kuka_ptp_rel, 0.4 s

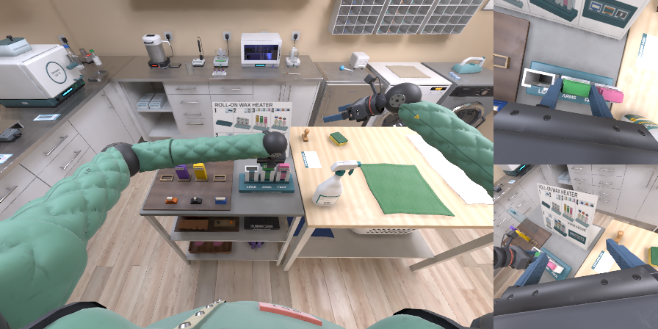R joints 36 63 -31 114 -97 54 -9, 783 -335 1262, 54 59 -60, 71 -71 -6, 110. L joints 64 22 -85 109 -138 90 85, 706 -89 1052, 40 0 -92, 1 -100 0, 49. Torso joints 914. Base. Camera 144 -4 1672, 67 1 -74, 2 -100 0

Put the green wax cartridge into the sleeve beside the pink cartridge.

L: PTP_REL {A1 -0.69, A2 -0.05, A3 -0.49, A4 -0.56, A5 -0.85, A6 -0.76, A7 0.01}
L: GRIP(37.5)
